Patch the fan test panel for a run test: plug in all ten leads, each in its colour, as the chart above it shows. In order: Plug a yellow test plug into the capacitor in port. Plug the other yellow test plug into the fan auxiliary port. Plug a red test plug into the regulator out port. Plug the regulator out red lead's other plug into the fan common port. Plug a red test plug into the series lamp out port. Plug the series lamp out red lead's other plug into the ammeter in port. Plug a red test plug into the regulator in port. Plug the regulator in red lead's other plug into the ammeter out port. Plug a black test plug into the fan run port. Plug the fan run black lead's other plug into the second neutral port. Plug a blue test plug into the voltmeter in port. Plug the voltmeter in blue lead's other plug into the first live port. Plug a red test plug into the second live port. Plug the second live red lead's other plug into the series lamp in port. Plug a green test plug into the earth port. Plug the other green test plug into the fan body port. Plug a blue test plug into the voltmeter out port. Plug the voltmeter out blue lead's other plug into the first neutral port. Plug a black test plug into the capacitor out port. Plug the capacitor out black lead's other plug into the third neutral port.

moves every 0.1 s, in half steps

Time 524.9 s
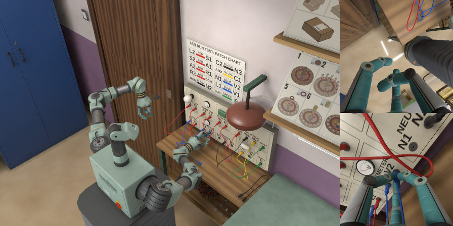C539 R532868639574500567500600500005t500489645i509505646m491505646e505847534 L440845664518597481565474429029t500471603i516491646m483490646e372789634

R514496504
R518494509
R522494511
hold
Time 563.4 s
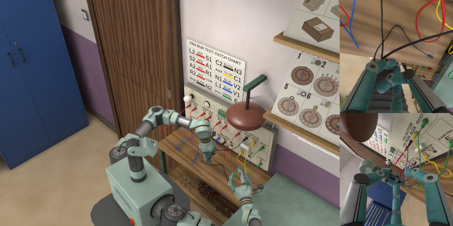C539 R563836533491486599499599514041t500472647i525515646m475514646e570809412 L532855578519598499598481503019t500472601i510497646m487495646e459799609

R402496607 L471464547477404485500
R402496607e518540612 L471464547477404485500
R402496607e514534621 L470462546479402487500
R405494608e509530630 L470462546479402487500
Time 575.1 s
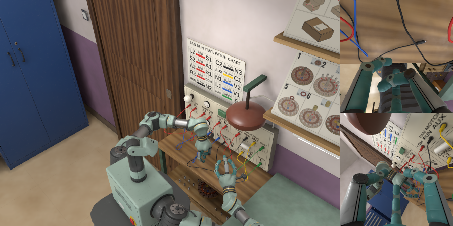C539 R550828543495476597503597524040t500472646i524514647m476514647e571821425 L527868585510599490597488478029t500472602i517490646m484490646e452811612

R552524403474486509500e483442389 L532584489526534510500
R530514439479490507500e487462431 L516558500516522507500
R514508467e493476467
R504502486494498502500 L500514503504506502500
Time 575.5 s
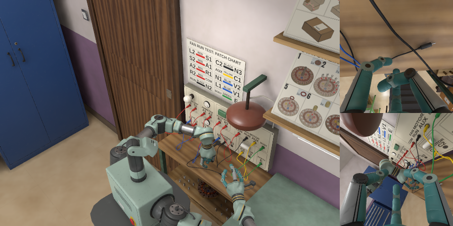C539 R555832533491486599499599514040t500472646i524514647m476514647e569814411 L531877585505600498594495466029t500472602i517490646m484490646e460813607

hold
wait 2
R496496501
hold
hold
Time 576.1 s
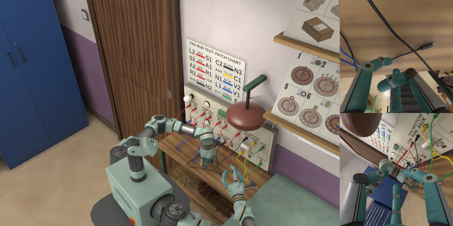C539 R556832533491486599498599514040t500472646i524514647m476514647e568813410 L531878585505600499593495465029t500472602i517490646m484490646e461813607

L496496501
hold
hold
hold
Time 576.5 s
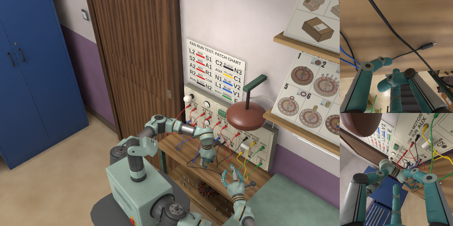C539 R555832533491486599498599514040t500472646i524514647m476514647e568813410 L530877585505600498593495465029t500472602i517490646m484490646e461813607

L497510500
L496524501
L496544501499500498500
L496554501
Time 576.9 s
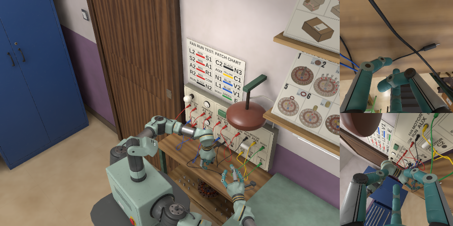C539 R555832533491486599498599514040t500472646i524514647m476514647e568813410 L530881585505600498593495465029t500472602i517490646m484490646e460815607

L497548500
L497536500
L497520500
hold
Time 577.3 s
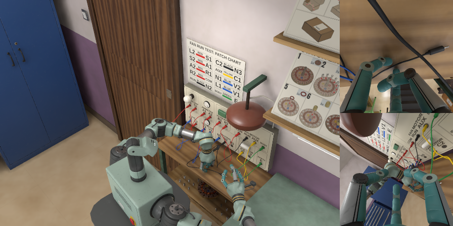C539 R555832533491486599498599514040t500472646i524514647m476514647e568813410 L530887585505600498593494465028t500472602i517490646m484490646e460819606

hold
hold
R498498501 Li499500501m499500501
Lm499500502
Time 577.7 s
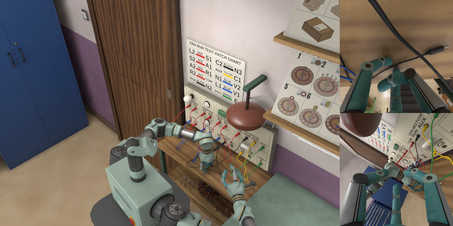C539 R555832533491486599499599514040t500472646i524514647m476514647e568813410 L530887585505600498593494465028t500472602i516491647m484490646e460819606

Li492504501m508505501
Li483510491m517510491
Li485508490m515509490
Li490506491m510506491
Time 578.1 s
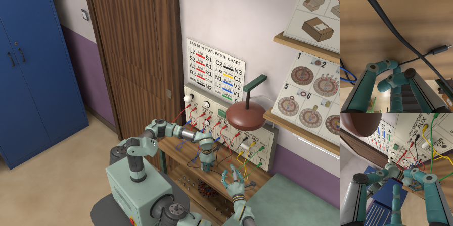C539 R556832533491486599498599514040t500472646i524514647m476514647e568813410 L530888585505600498593495465012t500472602i507499642m493499642e460819606

Li492502495
hold
Lt500500499m508501496
Lt500500498
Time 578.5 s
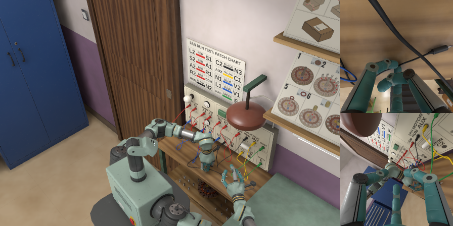C539 R555832533491486599498599514040t500472646i524514647m476514647e568813410 L530887585505600498593494465012t500472602i506499641m493500641e460819606

hold
hold
hold
Lt500500501
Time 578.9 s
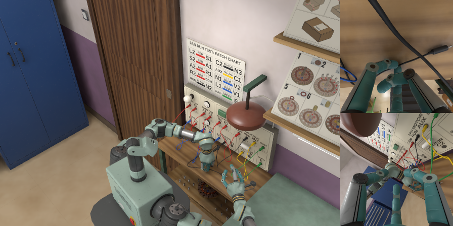C539 R556832533491486599498599514040t500472646i524514647m476514647e568813410 L530887585505600498593494465012t500472600i506499641m493499641e460819606

L497498500t500500502
L493498501
L485498504
L471496511500502500500
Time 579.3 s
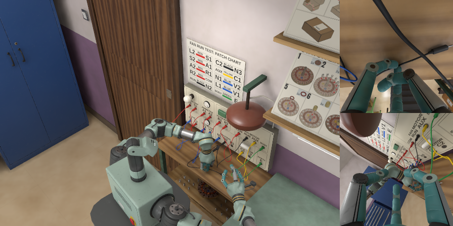C539 R556832533491486599498599514040t500472646i524514647m476514647e568813410 L529887585505600498593494465012t500472602i506499641m493499641e459819606

L456496519500506500500t500500498
L442496527500512500500
L430498532500516500500
L423498535500520500500
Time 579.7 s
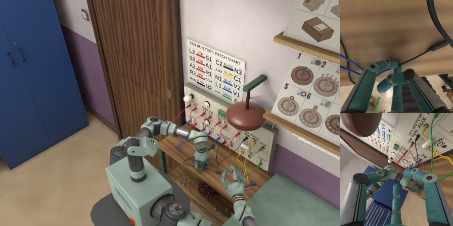C539 R555832533491486599498599514040t500472646i524514647m476514647e568813410 L521887589505600498591494460012t500472600i506499641m493499641e453818610

L420498535500522500500
L420498535500522500500t500500501
L422498534500522500500t500500502
L431498529500518500500
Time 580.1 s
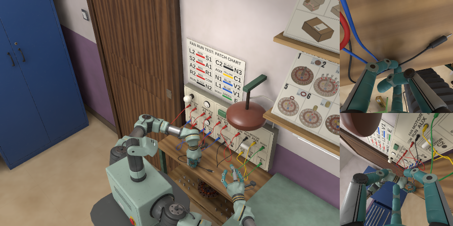C539 R555832533491486599499599514040t500472646i524514647m476514647e568813410 L510887594505600497586494449012t500472602i506499641m493499641e441817614

L442498524500516500500
L463498515
Lt500500498
L491498502
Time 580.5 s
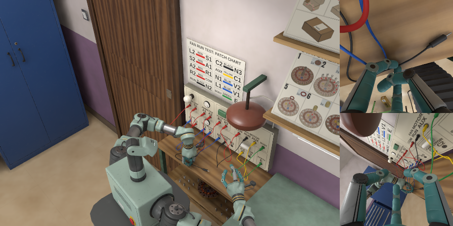C539 R555832533491486599499599514040t500472646i524514647m476514647e568813410 L504887597505600497583494445012t500472601i506499641m493500641e434816616

hold
hold
Li500497502m500496503
Lt500500501i508493505m493492505
Lt500500501i509492504m492492504
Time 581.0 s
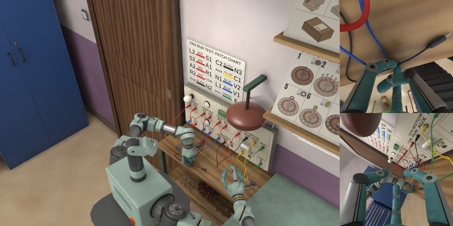C539 R555832533491486599499599514040t500472646i524514647m476514647e568813410 L504887597505600497583494445015t500472601i509496644m491497644e434816616

Lt500500502i510493504m490492504
Li513490504m486490504
Li515489504m485490504
Lt500500498i515489504m484490504
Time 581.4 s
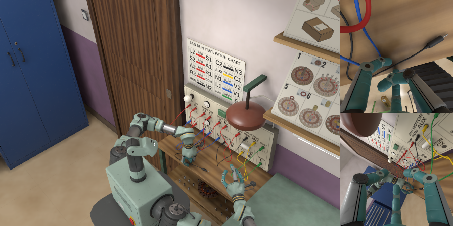C539 R555832533491486599499599514040t500472646i524514647m476514647e568813410 L504886597505600497583494445032t500472603i519488647m482488646e434815616

Li512493504m487493504
L494506499i505499503m493498503
Li498505502m500503503
hold
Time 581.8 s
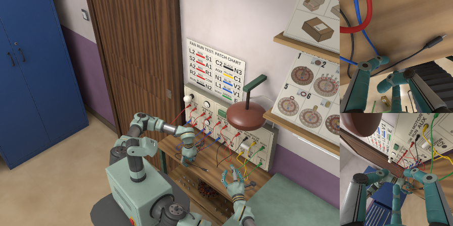C539 R555832533491486599499599514040t500472646i524514647m476514647e568813410 L504886597505600498583495445039t500472600i523486649m477486649e434815616

hold
Lt500500502
Li498502500m499500501
hold
L499502496i499501500
L502490496
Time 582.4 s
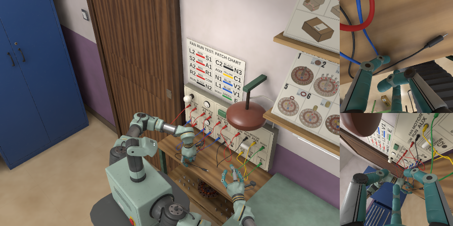C539 R555832533491486599499599514040t500472646i524514647m476514647e569813410 L504886597504600498583495445037t500471602i522488650m478488650e434815616

L514472486500498503500
L531454477501494504500
L553448464505490506500m500501500
L574454454506486508500
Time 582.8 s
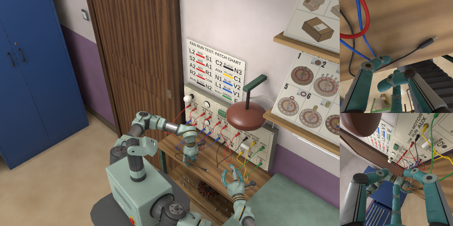C539 R555832533491486599499599514040t500472646i524514647m476514647e568813410 L508881595503600498584497447037t500472602i522489650m477488651e439812615

L590470449506486511500
L597482448506486511500
L588490456505488509500
L569494464505490506500e591502456
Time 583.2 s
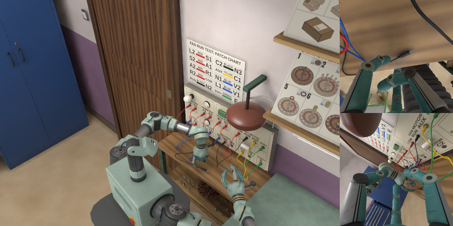C539 R556832533491486599498599514040t500472646i524514647m476514647e568813410 L521878588497600501588503453037t500471602i522489650m477489651e456810610

L543494477e560504469
Le530504483
L506496495500498500500
hold
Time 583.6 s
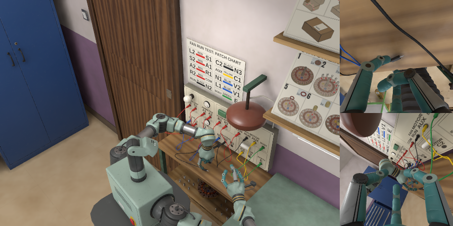C539 R556832533491486599498599514040t500472646i524514647m476514647e568813410 L527878585495600502589505455037t500472602i522489650m477489651e463810606

hold
hold
L502510496500502500500
L505524493500504500500
L508544488503506500500
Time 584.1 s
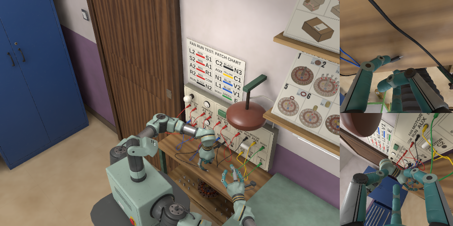C539 R556832533491486599498599514040t500472646i524514647m476514647e568813410 L527879585495600502589505455037t500471602i522489650m477489651e464811606

L510554487502506499500
L507550489502506499500
L502538493
L500522497
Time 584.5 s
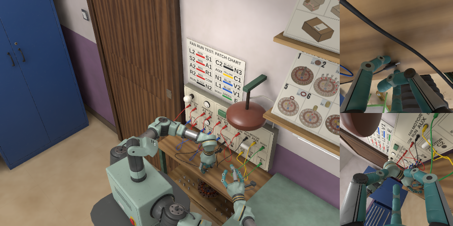C539 R556832533491486599498599514040t500472646i524514647m476514647e568813410 L529886583495600503588505452037t500471602i522489650m477488650e465815604

L499512498
hold
Li497502499
Li496503499
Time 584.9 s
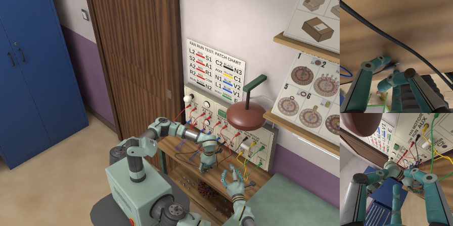C539 R555832533491486599499599514040t500472646i524514647m476514647e569814410 L529886583495600503588505452036t500472602i522489650m477488650e466815604

Li495504499
Li493502497m508504497
Li482509491m497498497
L498510501502500499500i482509491m512507498
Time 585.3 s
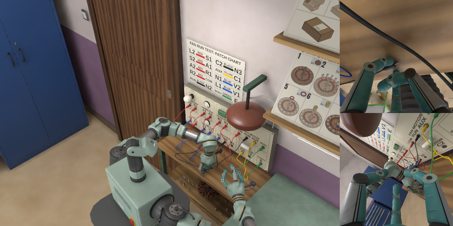C539 R555832533491486599499599514040t500472646i524514647m476514647e569814410 L529887583495600502588505452028t500471602i512494646m479487648e466815603

Li484509490m517510492
Li491505493m517511492
Li490503491m516511491
Li484500489m516511490
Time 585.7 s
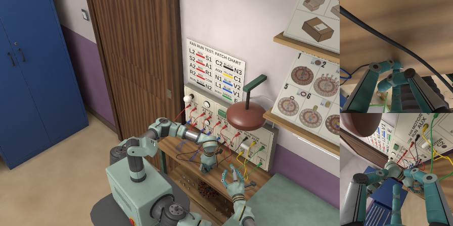C539 R556832533491486599498599514040t500472646i524514647m476514647e568814410 L529887583495600503588506452018t500472602i503506638m486491644e466816603

Li480497487m515511490
Li481497487
L496498501t500500498i496495499
Lt500501499i504496506m506506495
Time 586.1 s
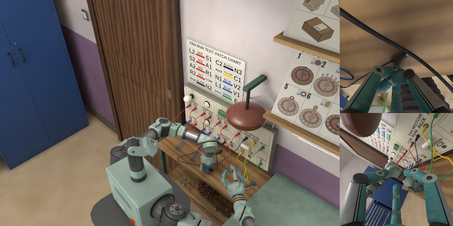C539 R556832533491486599498599514040t500472646i524514647m476514647e568813410 L529888583495600503588506452016t500471601i488506628m495497639e466816603

Li506496507
Li506497507
Li506496507
Lt500500501
Li508494509m501502502
Lt500499502i514490513m490495506
